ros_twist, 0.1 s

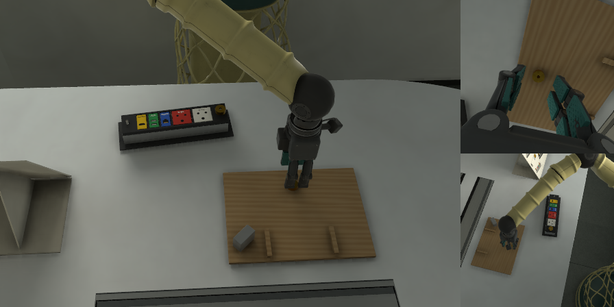R 859 -143 72, 0 0 -100, 97 -23 0, 50. Base. Camera 1429 -488 969, -58 20 -79, 29 96 2

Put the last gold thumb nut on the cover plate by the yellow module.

twist: {linear: {x: 0.004, y: 0.000, z: -0.077}, angular: {x: 0.00, y: 0.00, z: 0.00}}
gripper: {position: 0.050}
cmd_vel: {linear: {x: 0.000, y: 0.000}, angular: {z: 0.00}}
